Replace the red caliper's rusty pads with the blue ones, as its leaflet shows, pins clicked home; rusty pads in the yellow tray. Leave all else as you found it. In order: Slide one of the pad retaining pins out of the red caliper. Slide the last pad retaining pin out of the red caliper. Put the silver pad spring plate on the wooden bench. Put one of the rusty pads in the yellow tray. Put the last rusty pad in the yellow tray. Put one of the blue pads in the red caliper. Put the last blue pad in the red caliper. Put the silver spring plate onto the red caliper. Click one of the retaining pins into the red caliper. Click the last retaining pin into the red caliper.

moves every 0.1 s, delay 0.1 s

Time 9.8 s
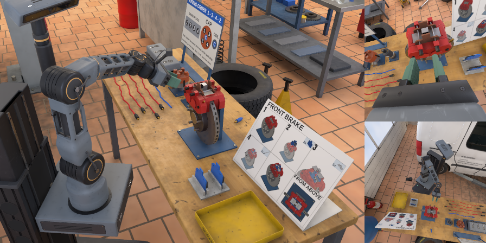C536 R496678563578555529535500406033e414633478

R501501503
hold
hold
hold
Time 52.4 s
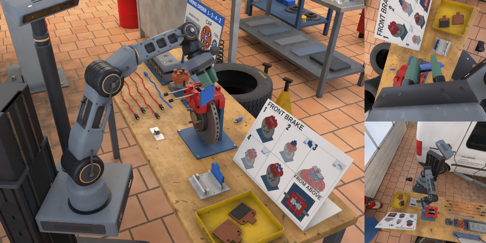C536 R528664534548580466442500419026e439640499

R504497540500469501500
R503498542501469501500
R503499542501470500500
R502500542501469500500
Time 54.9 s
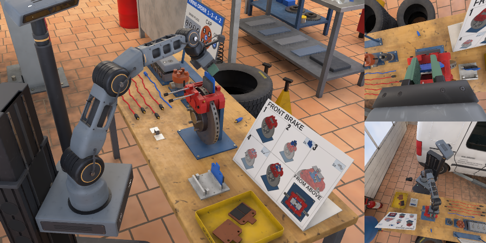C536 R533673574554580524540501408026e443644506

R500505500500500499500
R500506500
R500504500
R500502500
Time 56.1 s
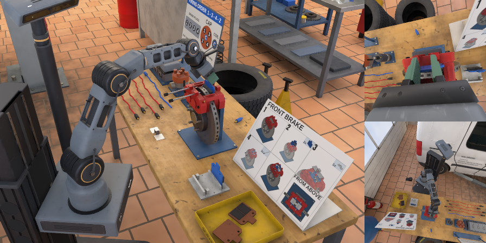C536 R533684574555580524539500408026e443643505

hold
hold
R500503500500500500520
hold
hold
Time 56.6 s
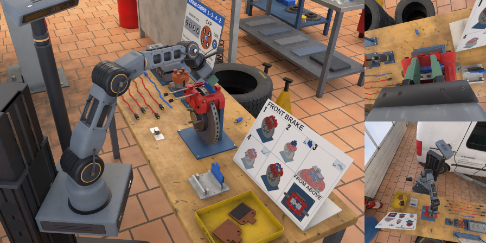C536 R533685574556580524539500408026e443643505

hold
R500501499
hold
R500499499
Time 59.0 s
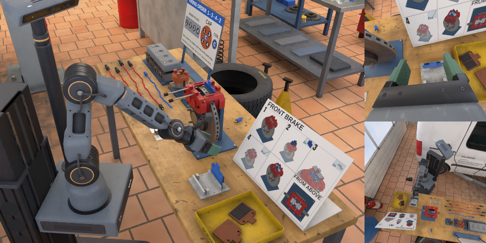C536 R529717506576558529538495408076e426634481

R499524486503499502500
R499514492502500502500
R499507497
R500502499
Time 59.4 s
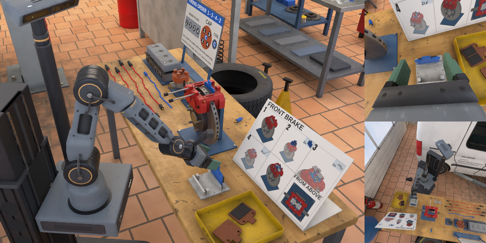C536 R529727501574559532539501408076e434635480

hold
hold
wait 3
R505506503500499500472
R511513506
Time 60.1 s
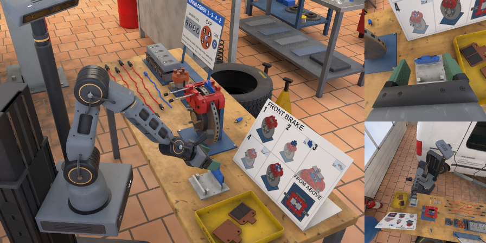C536 R529727501574559532539500408076e434635480

R514518508
R514517509
R512515507
R509511505
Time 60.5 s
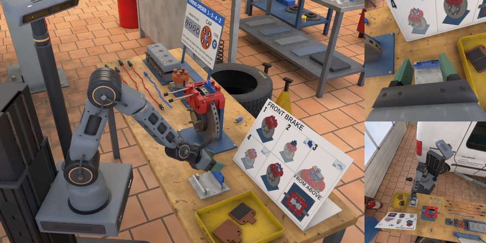C536 R534734504574559533540500408056e444639482

R504505502
hold
R500500500
R500500500500500500460
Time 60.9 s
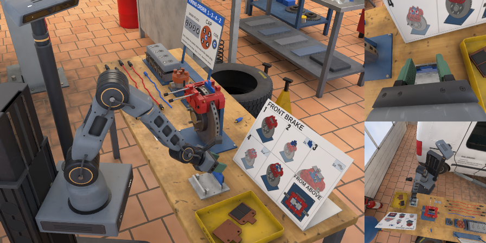C536 R537737505574559532540500408048e448641483

R500500500500500500460
R500500500500500500460
hold
hold
R500500500500500500460
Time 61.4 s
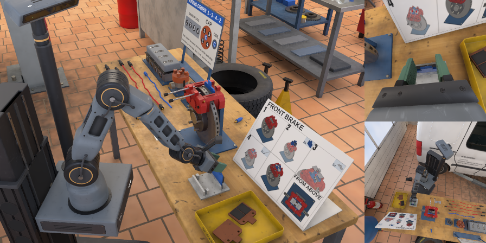C536 R537737505574559532540500408040e448641483

hold
hold
hold
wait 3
R500487500
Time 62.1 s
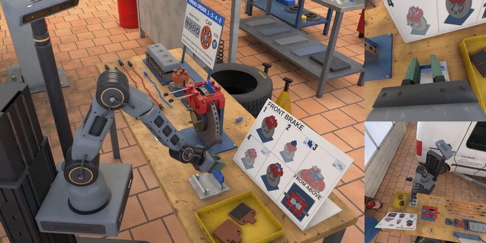C536 R537737505574559532540500408026e448641483

R499474500
R499463500500500499500
R499458502499501497500
R499454507499501496500
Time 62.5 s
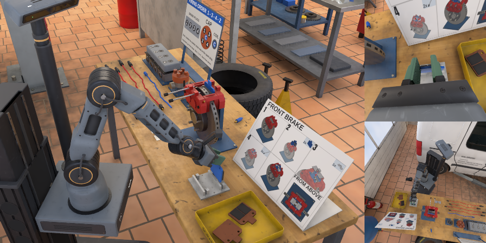C536 R536727505574559532540500408026e440637482

R498451512499502494500
R498451514499502493500
R498450515500502493500
R498450516500502493500
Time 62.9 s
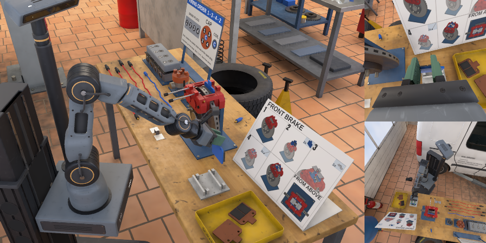C536 R535706510579554529537495407026e426634481

R498450516500502493500
R497449517502503494500
R496452520504503495500
R495455525504502496500
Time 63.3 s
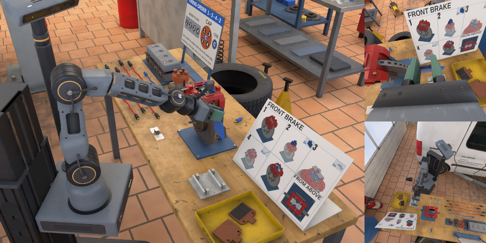C536 R534684517585545525532492406026e416633479

R493459530503501497500
R490466536502499499500
R488473542502498501500
R487482546501498503500
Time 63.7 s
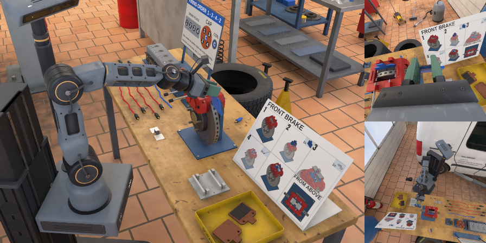C536 R531666531587541526531495405026e414633478

R485489549500497504500
R484496550500496505500
R484500548500495506500
R486504545499495506500
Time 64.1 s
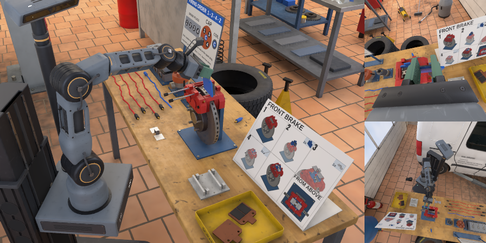C536 R526661552583547530534498406026e419633483

R488508537499496505500
R493511523
R497512509500499501500
R499507501
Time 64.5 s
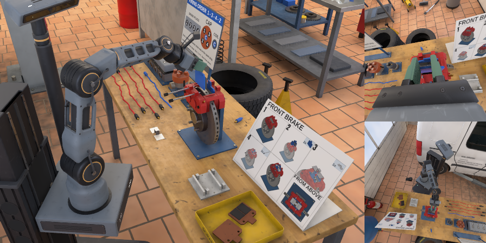C536 R521665568578553533539500408026e425634490

hold
hold
hold
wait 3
R500503499
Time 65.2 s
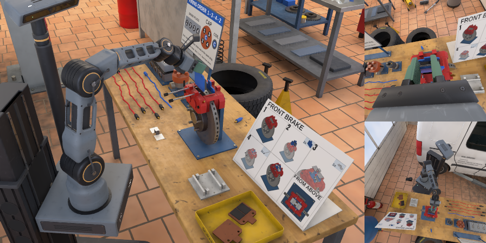C536 R521667569577554534540500408026e425634490

R501507499
R500509499
R499509499
R499506499
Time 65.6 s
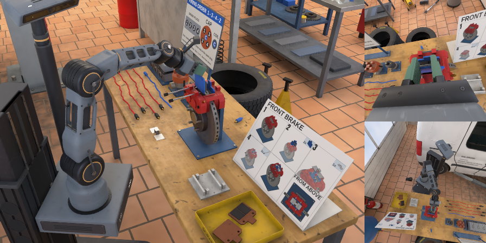C536 R521670569577554534540500408026e425635490

R499504500
R498502499
R497502498
R497504498
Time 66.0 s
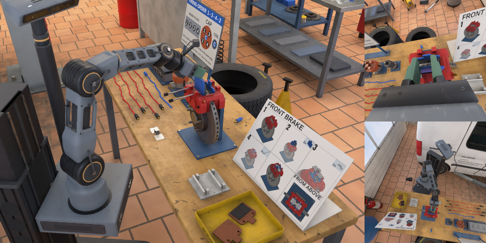C536 R521672568578553534540500408026e425634490

R499505499
R500505500
R501504500
R501503499
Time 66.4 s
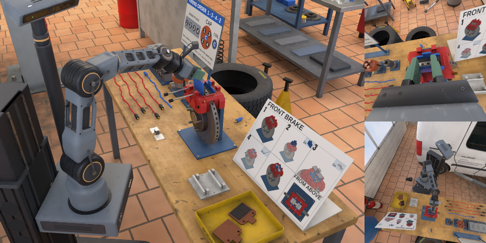C536 R520674568577553534540500408026e425634490

R500500499
hold
hold
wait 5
R500505499
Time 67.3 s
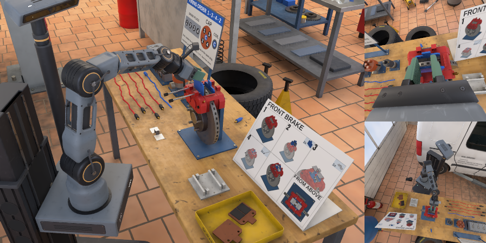C536 R520675568577554534540501408026e425634490

R501512499
R501517499
R501518499
R501516499
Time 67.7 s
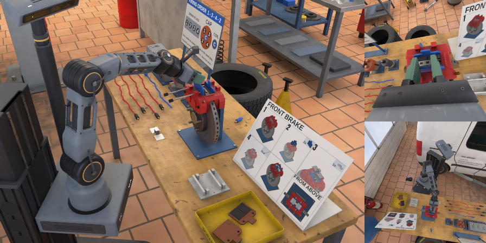C536 R520679568577554534540501408026e426635491

R501511499
R501506499
hold
hold
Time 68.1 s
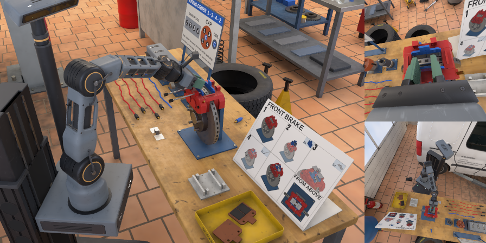C536 R520684568578553534540501408026e426635492

R501504500499501501520
hold
R501504499500500500500
hold
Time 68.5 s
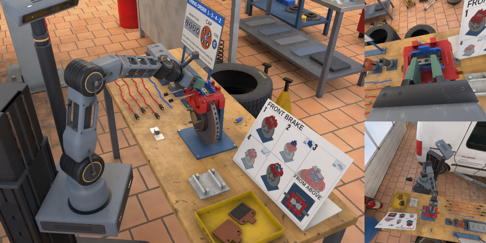C536 R521684568577554534540500408031e426635492

hold
hold
R500499500
R498490500
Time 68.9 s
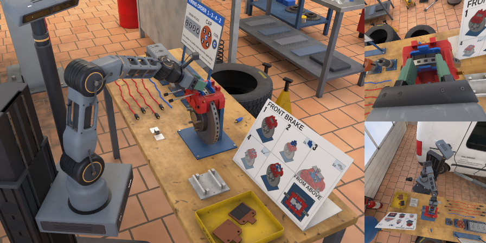C536 R521684568578553534540500408046e426635492

R495479500
R485476505499500501500
R474480511
R464492518499500502500
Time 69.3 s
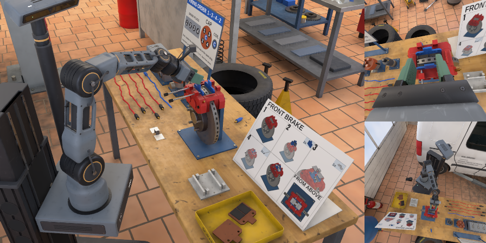C536 R516676570577554533540500408046e424634490

R459503522499500502500
R458512522499500502500
R459519519499500503500
R461526516499500503500
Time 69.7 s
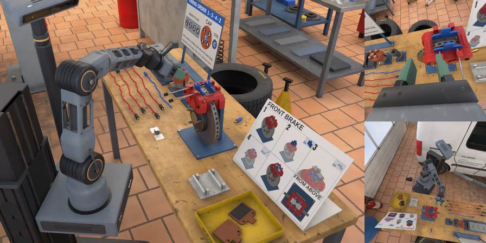C536 R498678579575557533540500408046e421634490

R466532512499500502500
R471538508499500502500
R475542504498500503500
R479546501
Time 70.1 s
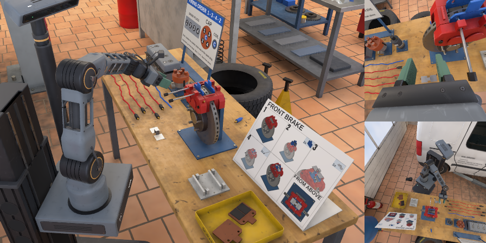C536 R484694585574560531539500408046e420635494

R483547498499500502500
R485547497499500503500
R485547496499500503500
R485548496499500502500
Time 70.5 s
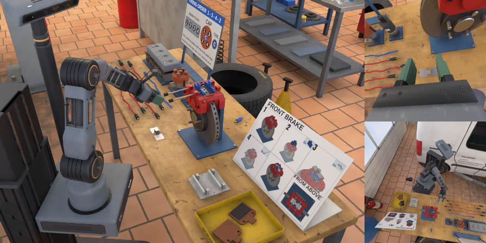C536 R476715584571563530539500408046e421636501

R486547497499500502500
R487543497499500502500
R488537497499500502500
R491527498
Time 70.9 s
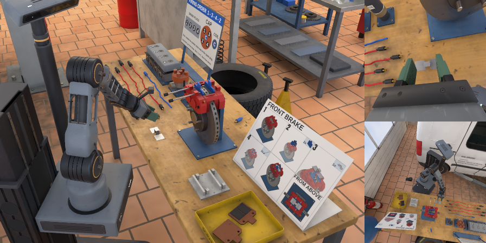C536 R470735583570566529539499408046e422640511

R495516499500500501500
R498506499
hold
hold
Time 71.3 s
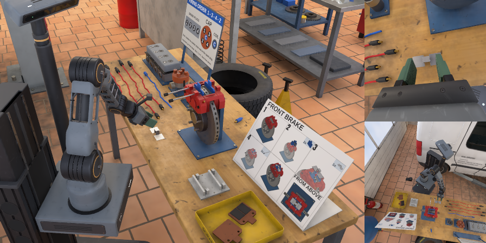C536 R468741583569567529539500408046e422643516

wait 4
R505508503
R510515506
R512520508500499500500
R512521508
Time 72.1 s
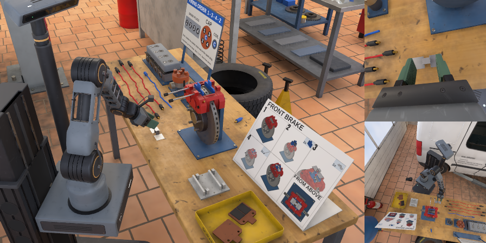C536 R470744584569567529539500408046e423645519

R511517506
R508513504
R503506501
hold
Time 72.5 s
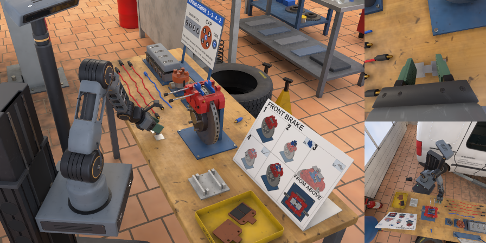C536 R475752587568567529540500408046e427650526

hold
R500500500500500500460
R500500500500500500460
R500500500500500500460
hold
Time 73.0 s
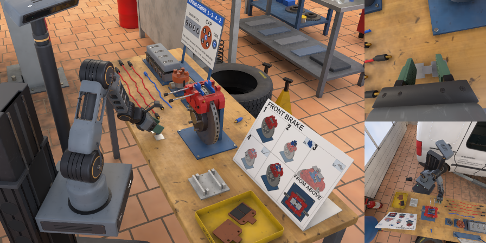C536 R475753587568567530540500408042e427650526

R500500500500500500462
hold
hold
hold
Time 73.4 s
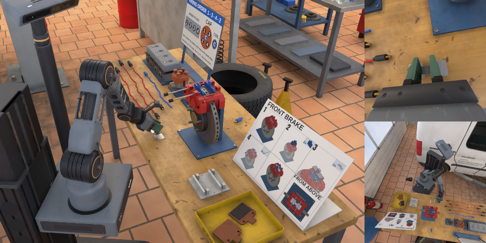C536 R475753587568567530540500408021e427650526

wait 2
R500487500
R501473500500500501500
R503463500
R506457501499500501500
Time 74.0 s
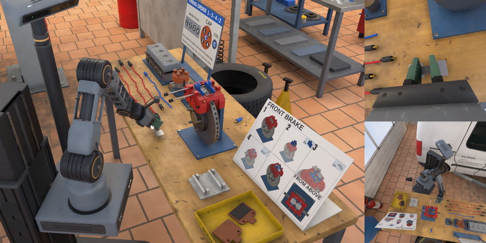C536 R475745587568567530540500408021e426647522

R509454502499500502500
R512452503499500503500
R514452503499500503500
R514451503498500503500
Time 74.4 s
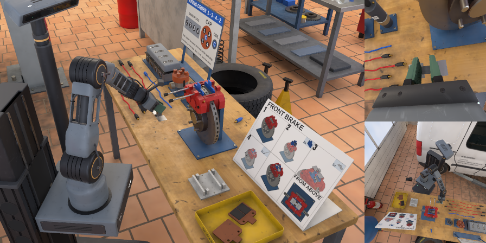C536 R480724588566570529540500408021e425640510

R514451503498500503500
R513452503498500503500
R513451503499500503500
R514452503499500503500
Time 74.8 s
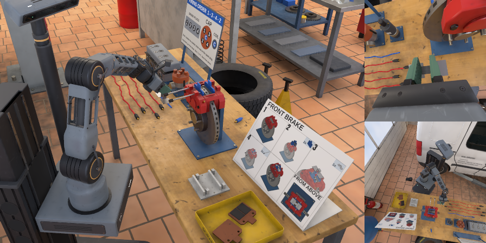C536 R486702589562574527540500408021e424637502

R517453502498500502500
R519455500498499503500
R525458496499500503500
R532463492499500503500
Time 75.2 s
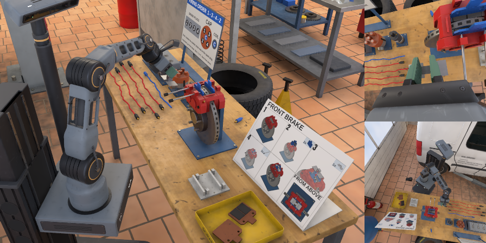C536 R494681589558577526540500408021e425637501

R538471487498500503500
R541479483498500503500
R544487481499500503500
R544494480499500503500
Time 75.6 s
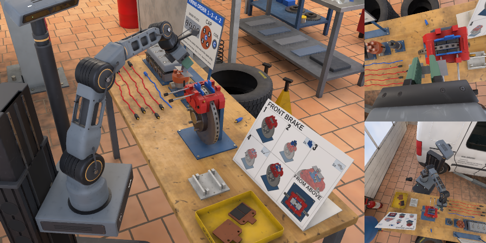C536 R511669582554581524540500408021e432639503

R541501480499500502500
R535507482499500502500
R522511489
R508512496
